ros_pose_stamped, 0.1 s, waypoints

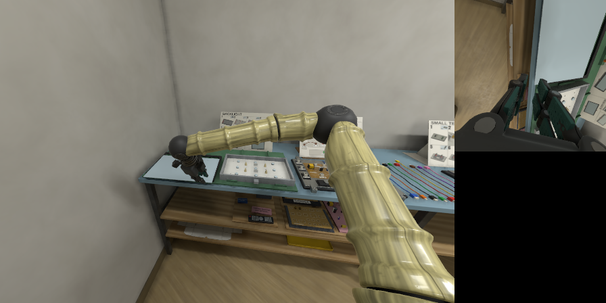R 734 33 108, 42 -22 -88, 77 -43 47, 22. Base. Head -8 27. Camera 141 -13 544, 88 -12 -46, -13 -99 0
pose: {position: {x: 0.7341, y: 0.0326, z: 0.1077}, orientation: {x: 0.837, y: 0.491, z: 0.130, w: 0.206}}
gripper: {position: 0.0218}
base: {forward: 0.0000, left: 0.0000, turn_left: 0.000}
head: {pan: -0.135, tilt: 0.477}

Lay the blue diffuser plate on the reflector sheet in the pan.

pose: {position: {x: 0.7441, y: 0.0453, z: 0.1044}, orientation: {x: 0.804, y: 0.498, z: 0.176, w: 0.272}}
base: {forward: -0.0007, left: 0.0000, turn_left: 0.000}
head: {pan: -0.123, tilt: 0.481}
